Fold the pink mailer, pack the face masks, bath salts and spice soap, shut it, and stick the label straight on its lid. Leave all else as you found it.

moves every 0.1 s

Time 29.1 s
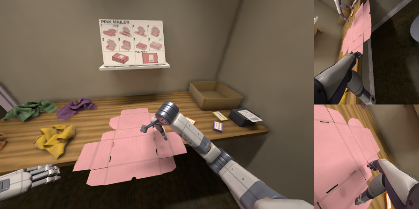C534 R502613351522597505447507584096t515488623i521606624m504606625r488607621l472603603e565613307 L382622285477595521422495438096t515536606i522370607m504370608r487369604l470377586e381610190

B500536500
B500519500
hold
hold
hold
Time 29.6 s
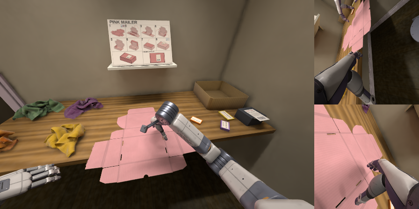C534 R502613351522598505447507584096t515488623i521606624m504606625r488607621l472603603e567613307 L382622285477595521422495438096t515536606i522370607m504370608r487369604l470377586e382610190

hold
hold
hold
hold
hold
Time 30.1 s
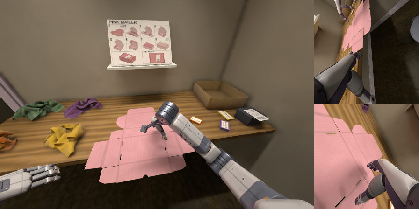C534 R502613351521598505447507584096t515488623i521606624m504606625r488607621l472603603e567613307 L382622285476595521422495438096t515536606i522370607m504370608r487369604l470377586e382610191

hold
hold
hold
hold
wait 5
R500501500e502497497 L500501500e503497498
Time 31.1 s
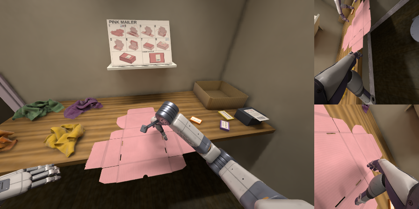C534 R502613351521598505447507584096t515488623i521606624m504606625r488607621l472603603e567613307 L382622285476595521422495438096t515536606i522370607m504370608r487369604l470377586e383610191

Re503495495 Le505494497
Re504493494 Le506491496
Re505492493 Le506490496
Re505490492 Le507488496
Re505489491 Le508487495
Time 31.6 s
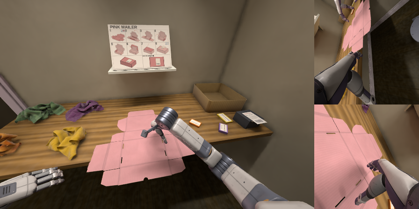C534 R502621351522598505447507584096t515488623i521606624m504606625r488607621l472603603e569617304 L382630285476595521422495438096t515536606i522370607m504370608r487369604l470377586e385613189

Re505488490 Le509486495
Re506487490 Le509485495
Re506486490 Le508484496
Re506486490 Le508484496
Re505486490 Le508484497
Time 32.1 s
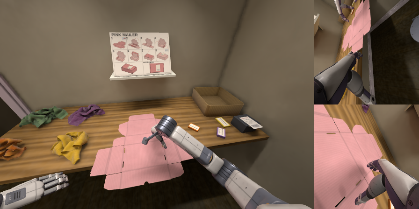C534 R502632351522598505447507584096t515488623i521606624m504606625r488607621l472603603e572621299 L382641285476595521422495438096t515536606i522370607m504370608r487369604l470377586e389616187

Re505485490 Le508484497
Re504485491 Le508484497
Re504486492 Le507485498
Re503489493 Le505488498
Re502491495 L500499500e504490499
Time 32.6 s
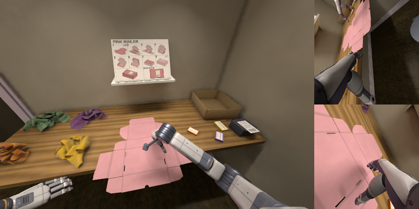C534 R502642351522598505447507584096t515488623i521606624m504606625r488607621l472603603e574624295 L382651285476595521422495438096t515536606i522370607m504370608r487369604l470377586e393618186

R500499500e502493496 Le503492499
Re501494497
hold
hold
hold
hold
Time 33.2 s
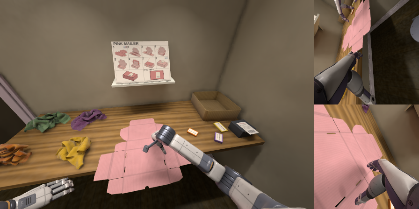C534 R502644351521598505447507584096t515488623i521606624m504606625r488607621l472603603e574624294 L382653285476595521422495438096t515536606i522370607m504370608r487369604l470377586e394618185

hold
Ri500501500
Rt500496498i500506498m500503499r500501500
Rt497488494i500514493m500510495r500506497l499504497
Rt500481488i500519487m500518488r500510494l499508495
Rt500481487i500517487m500518487r500518487l498516487
Rt500488490m500511491l498518485
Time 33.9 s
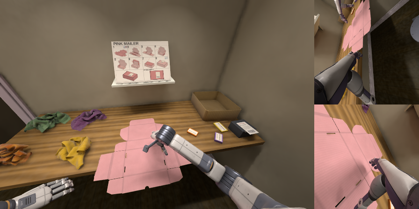C534 R502644351521598505447507584096t515469612i521625612m504623615r488618615l471610598e574624294 L382653285476595521422495438096t515536606i522370607m504370608r487369604l470377586e394618185

Rt500494494i500505495m500508494
Rm500504496r500507494
Rt501499498l499504496
R498501499500497500500l499504496 L503502500500501497500
R493505496498488502500l499503496 L513510501502505490500
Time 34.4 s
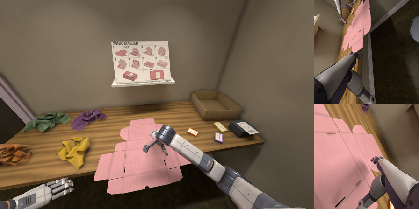C534 R501644351521598506446507584096t515464606i521629607m504630608r488631604l470623586e574624294 L383653285478595521422496438096t515536606i522370607m504370608r487369604l470377586e394618186

R488509494497480504500 L522518502503509482500
R485511493496476504500 L527522503503511479500
R484510493496475504500 L527521504503512478500
R484510493496474505500 L528522503503512478500
R484510493496475505500 L527522503504511478500
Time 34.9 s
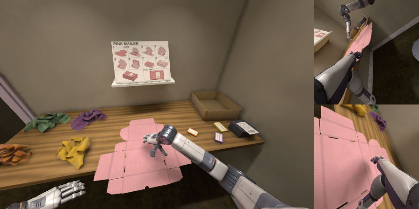C534 R494649348513599506417507555096t515464606i521630607m504630608r488631604l470623586e577623294 L397664287516595527416527454096t515536606i522370607m504370608r487369604l470377586e397624191

R484510492496475505500 L528523503504511478500
R484510492496475505500 L527523504503511478500
R485511493496475505500 L527523504503512478500
R484510494497475505500 L527524505503512478500
R484510493497475504500 L528524504503511479500
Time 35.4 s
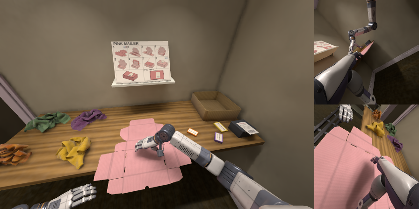C534 R485655344502600503401502513096t515464606i521630607m504630608r488631604l470623586e575621298 L412675289556578526426562474096t515536606i522370607m504370608r487369604l470377586e402632205

R486512494497478504500 L529526505502510480500
R492517497498487502500 L529531507502509483500
R498522499 L525532509502507488500
R500524499 L515520506
R501522500 L504507501500501499500
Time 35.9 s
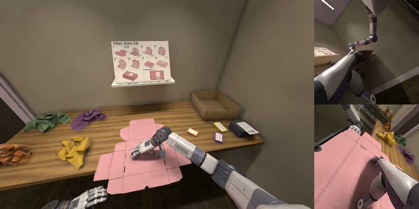C534 R481662342498600500400498492096t515463605i521630607m505631607r488631604l470623586e571621298 L426687292578560520442580486096t515536606i522370607m504370608r487369604l470377586e408637224

R502518499
Rt500501502m499499503
Ri501500500m500498504
R503517499498500499500t500502502m499497504
Rt500502503
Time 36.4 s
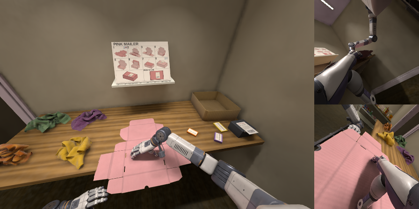C533 R480663343498600502400498492096t516462605i521630607m504633606r488631604l470623586e570622299 L426688292578560520442580486096t515536606i522370607m504370608r487369604l470377586e408637225

Ri500499500m499495505
Rt500503503
Rm499494505 L499501503
Rt500503504
Rm500493506 L499501503
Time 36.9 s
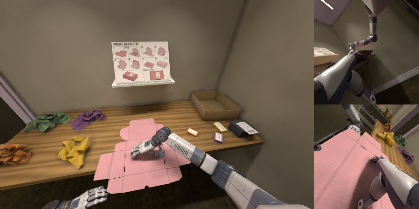C533 R480663343498600502400498492096t515463605i521630606m504633607r488631604l470623586e570622299 L425688292577560520442580486096t515536606i522370607m504370608r487369604l470377586e408637226

Rt500504504
Rt500504504i501500501m500492506
Rt500504505
Ri500500501m499491506 L500501502
L512501504499500500500
Rm500490507 L529501508
L540501510
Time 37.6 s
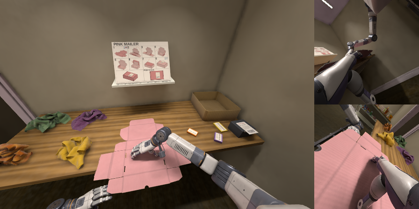C533 R481663343498600502400498492096t515463605i521630607m504633607r488631604l470623585e570622300 L433688294577560519441580485096t515536606i522370607m504370608r487369604l470377586e410638225

Rm500489507 L542501510
Rt500505504 L542501509
Ri500500499m500488506 L543500509
L542500509
Rm500487507 L542501509
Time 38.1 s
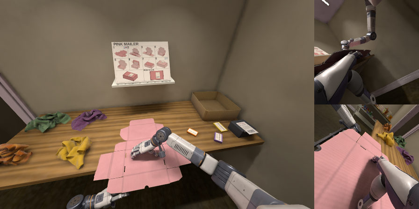C533 R480663343497600502400497492096t515463605i521630607m504632607r488631604l470624585e570622299 L455688298577560519441580485096t515536606i522370607m504370608r487369604l470377586e422642222

Rm500487507 L542500509e515504496
L541500509e506501496
Rm500486507 L529492503499498502500e498499486
L512482494498496505500e491496472
R503518499 L500473488497495508500e486493462
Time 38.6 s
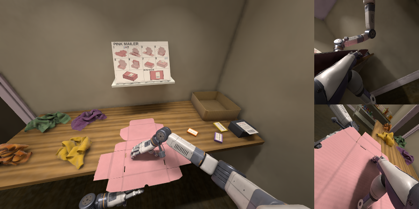C533 R480663343497600502400497492096t515462604i521630606m504632607r488631604l470624585e570622299 L469683298574565520438576482096t515536606i522370607m503372609r487369604l470377586e424642216

Rm500485507 L497470487497494511500e485490461
L496469494497493512500m501497499
Rm500485508 L495468501497493512500m501498499
L493470511497494510500l499496495
Rt500506506m500484508 L492474519497495508500m500501500r500498498
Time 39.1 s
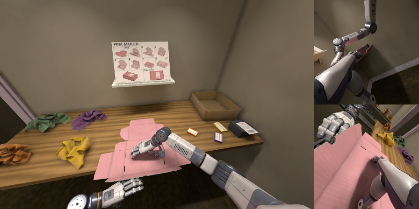C533 R480663343497600502400497492096t515463605i521630606m503632607r488631604l470624585e570622300 L466669297557579522427561469096t515536606i522370607m505369608r487369605l471380589e417638202

L492483527498497505500r500499499
L492491532499499503500l498494492
R504518499m503483508 L493500535499500502500r500500501l498495494
L493506534499499502500l498496494
L494507525l498496494
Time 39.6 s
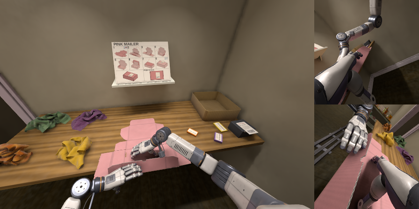C533 R480663343497600502400497493096t515462605i521630606m502632607r488631604l470624585e570622299 L463667311551583522424556468096t515536606i522370607m504370608r487369605l469374582e414639214

Rm503482508 Lr500501500
L500501497499500499500
Rm504482509 L503498482
L505500473500500498500
Rm503481509 L507505470501501496500
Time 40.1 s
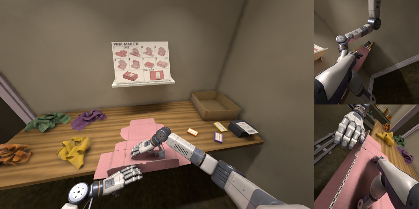C533 R480663343497600502400497493096t515462605i521630606m503632607r488631604l470624585e570622299 L464666304553581523425558469096t515536606i522370607m504370608r488369605l468371578e414638210

Rm503481509 L507515473501502494500l500501502
Rm504481509 L507522478502503492500l500501502
Rt499507506m504480509 L505519486501503493500l500502502
L502509495l501503504
L500503501
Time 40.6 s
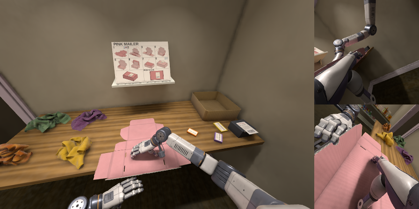C533 R480663343497600502400497493096t515463605i521630606m504631608r488631604l470624585e570622299 L467672295561576523430565473096t515536606i522370607m504370608r488369605l469374582e418638202

hold
L500501502500500500500l501501502
Rm502481508 Ll500500501
hold
L493500502500500502500
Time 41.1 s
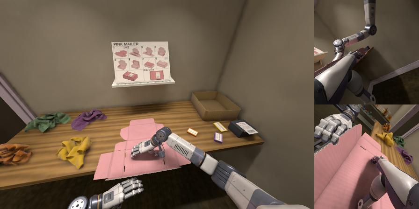C533 R480663343496600502400496493096t515463605i521630606m505629608r488631604l470624585e570622299 L467672295561576523429565473096t515536606i522370607m504370608r488369605l469376584e417638202

L475498501500501505500
Rm501483508 L457495501501501509500l500499499
L448494501502501510500
Rm501484508 L448494501502501510500
L449494501502501511500
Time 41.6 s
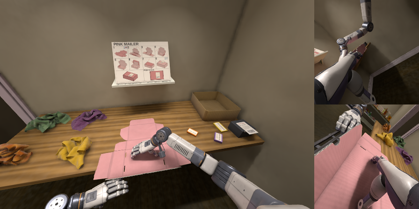C533 R480662343496600502400496493096t515463605i521630606m505628608r488631604l470624585e570622299 L442669294547585525418552476096t515536606i522370607m504370608r488369605l470375584e403631201

Rm501485508 L448494502502501511500
L448494501501501511500
Rm500486508 L452493505501501509500l500499499
Rt500507506 L469490515500501505500
Rm500487508 L485487526500500502500
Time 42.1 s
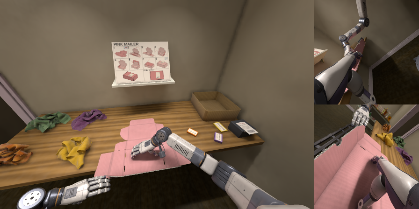C533 R480662343496600502400496493096t514463605i521630606m504629609r488631604l470624585e571622299 L423665297537589526412543479096t515536606i522370607m504370608r488369605l469375583e394626203

L494485532499500502500
Rm500487507 L500485532498499503500
Rm500488507 L507485530498498504500
L515486527498497505500
Rm500489506 L522487522498495506500r498499499
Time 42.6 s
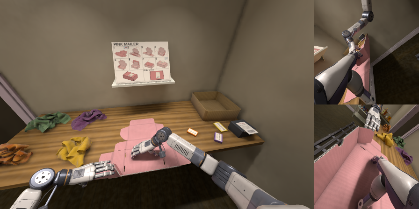C533 R480662343496600502400496493096t514463605i521630606m504629609r488631604l470624585e570622299 L427656312528593525410534474096t515536606i522370607m504370608r488370605l469375583e391626217

L527489516498493506500r498498499e506506509
L531493510498492506500
Rm500490506 L533499505498493504500
Rt501508506 L533505500498496502500i499499499r501500500
L531511495
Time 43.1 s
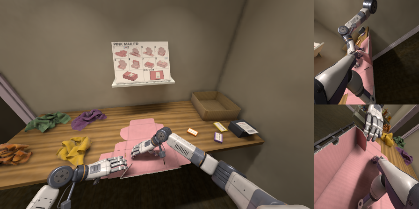C533 R480662343496600502400496493096t514463605i521630606m504629609r488631604l470624585e570622299 L441655313520595524411528465096t515536606i521371607m504370608r487368604l469375583e395629218

Rm500491505 L526515490i500499499
L521515487
L511509492
Rm500492505 L501502501
L488495513
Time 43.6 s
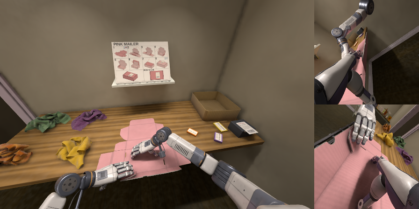C533 R480662343496600502400496492096t514463605i521630606m504629608r488631604l470624585e570622299 L448658309520595524411528465096t515536606i520370606m504370608r488368604l469375583e398631214

L477490519i501500500
Rm500493505 L469489516
L466492509500502499500
L463497502501505497500e489492500
L467501499502507495500
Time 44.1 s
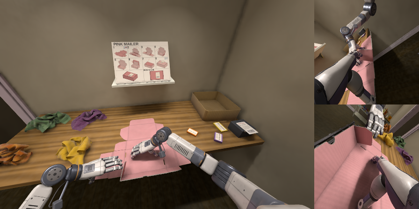C533 R480662343496600502400496492096t514463605i521630606m504629608r488631604l470624585e570622299 L432654313524594525410531470096t515536606i521370607m504370608r488368604l469375583e392628218

Rm500494505 L480503500502505496500
L493502502
hold
Rt502507506
Rm499494505
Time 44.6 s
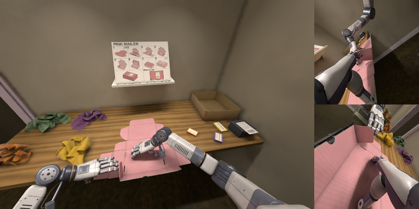C533 R480662343496600502400497492096t515463605i521630606m504629608r488631604l470624585e570622299 L429654313527593526410534473096t515536606i521370607m504370608r488368604l469375583e391627218

Rm499495505
hold
L499503503499500500500
L499504503
hold
Rm499496504
hold
L499501502
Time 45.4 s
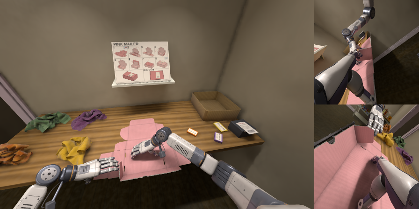C533 R480662343496600502400496492096t515463605i521630606m504629609r488631604l470624585e570622299 L429655313527593525410533473096t515536606i521370607m504370608r488368604l469375583e391627218

R503516499 L488494502498498498500
R503511499m499497504 L472484502494495494500
R503507500 L470480506489491488500
R502503500m500496503 L482482512485487483500
R501499500m500496503 L494486515483484481500
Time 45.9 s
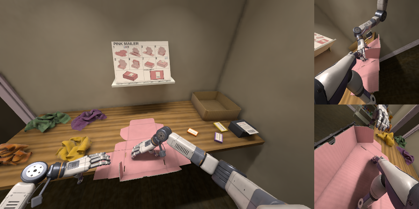C533 R481662342498600501400498492096t515465607i521630606m503631610r488631604l470624585e571621299 L421647314538591517420542457096t515536606i521370607m504370608r488368604l469375583e389624219

R502495500 L499488515483484481500
R508490498500505499500t502503503m500497502 L500489514483484480500
R516487497500511500500t501500500m501501498 L500489513482484480500
R523490495500516500500t499496497m501503497 L501489513482483480500
R527495496500518500500t498495496m500503497 L502490513483483481500
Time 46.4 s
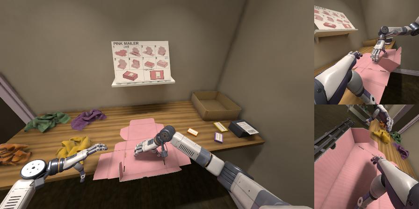C534 R487657341499600500400499505096t517468609i521630606m504628610r488631604l470624585e578621296 L421640320565575505453546424096t515536606i521370607m504370608r488368604l469375583e391627223

R528499495500519500500m500502498 L501491513482484481500
R528500495500519500500 L501491513481485481500
R528501495500519500500t500499499 L500491515479486482500
R527501496500518500500 L500491516477487483500
R519508497500513500500 L499491517475488485500
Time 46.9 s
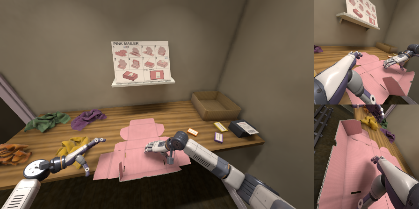C534 R501657339498600501407498538096t515464606i521630606m504630608r488631604l470624585e591623285 L422635328586552503488524404096t515536606i521370607m504370608r488368604l469375583e392627224

R509517499 L499492518474490487500
R502524499 L498494519472493489500
R500526500 L497495520471495489500
R500519500 L497495519471496490500
R501518499 L497495520470497491500
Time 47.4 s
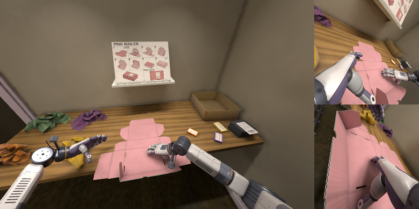C533 R503663340498600502410497543096t515463605i521630606m504633605r488631604l470624585e592625283 L422630337595531493501476403096t515536606i521370607m504370608r488368604l469375583e386621236

R501517499502500500500t500501502i500500501m500497503 L497497523470498491500
R501517499507500501500t501502502i500499501m500496504 L497497524470498491500
R501517497512499502500t500502503m499496505 L497496522470498491500
R502518497513499502500i500499501m499496505 L497496521470498491500
R502518497513500502500m500495505 L497497521470498491500
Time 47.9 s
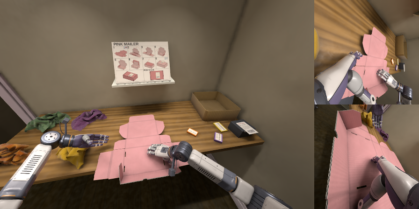C533 R503663340496598518410488542096t514463605i520630606m503633606r488631604l470624585e595626277 L420626347599509486496430428096t515536606i521370607m504370608r488368604l469375583e385613255

R501518498513500502500t502503503m501494505 L497497521470498491500
R501518498513499502500t503503504m501494506 L498496522470498491500
R502518499513499502500m502493506 L498496521470498491500
R502518500509499501500t505503504i501498501m503493506 L499498516478498494500
Rm504492506
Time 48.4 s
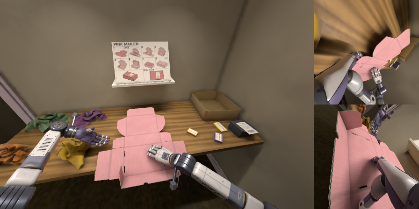C533 R503663339491591541411475538096t512463605i521630607m501633607r488631604l470624585e597629267 L419623356599487491485406470096t515536606i521370607m504370608r488368604l469375583e390604273

Rt507503504m505491506 L499502504498500500500
Ri501499501m505490506
Rt508503504m506490506
Rm506489506
Rt508504504m506489506
Rt509504504m506488506 L500502503
L500502504
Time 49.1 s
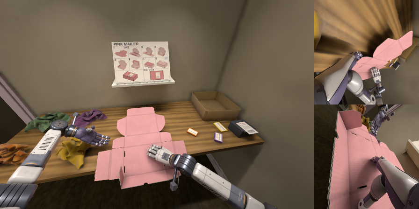C533 R503662339491590542411474537096t513463605i522629607m502633607r488631604l470624585e597629267 L419623356599487491485406471096t515536606i521370607m504370608r488368604l469375583e390604273

R501518501498500500500m507487506
Rt509504504i499500500
hold
Rt510504504m505487507
Rm504487507 L500505502
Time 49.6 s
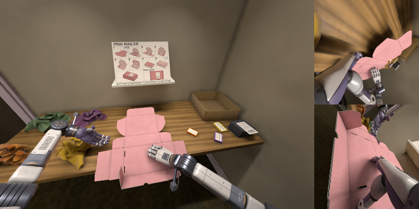C533 R503662339491590542411474537096t513463605i521629607m506631607r488631604l470624585e597629266 L419623356599487491485406471096t515536606i521370607m504370608r488368604l469375583e390604274

L502515501
R501518501498500499500t510504504m502488507 L505523501
L512523502
Rt511504503m501489506 L519517504
Rm500490506 L525509506
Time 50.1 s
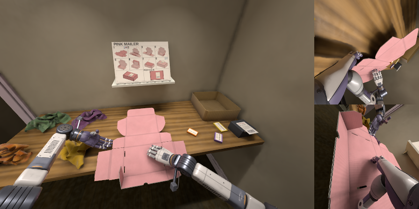C533 R503662339491590542410474536096t514463605i521629607m507629608r488631604l470624585e598629267 L424631356599487491485406471096t515536606i521370607m504370608r488368604l469375583e393607273

L524500505
Rm499490506 L516485499
Rm499491506 L509474493e487501485
Rm498491506 L510470491
L517473493
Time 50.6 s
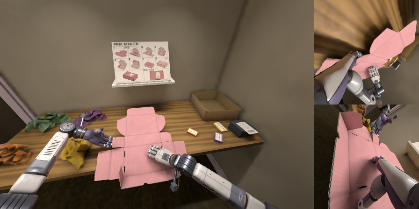C533 R503662339490590542410474535096t514463605i521629607m506629608r488631604l470624585e598629267 L432622353599487491485406471096t515536606i521370606m504369608r488368604l469375583e391610268

R502518503t511505503 L525478497
Rm499492505 L530484502i500501501
Rm499492505 L534493507
Rm499492505 L535502511499500499500i499502502m499501501
L533512515
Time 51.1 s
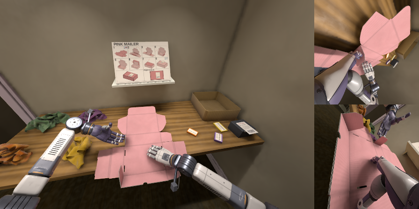C533 R503662339490590542410474535096t516463605i521629607m503629608r488631604l470624585e598629267 L447615353599487491485406471096t515536606i521369607m504370608r488368604l469375583e393612269

L529520517
Rt509504502m500493505 L522527518
L516528516m501500500
Rt508504502 L507519511i501500499
L501506504i501499499m501498499
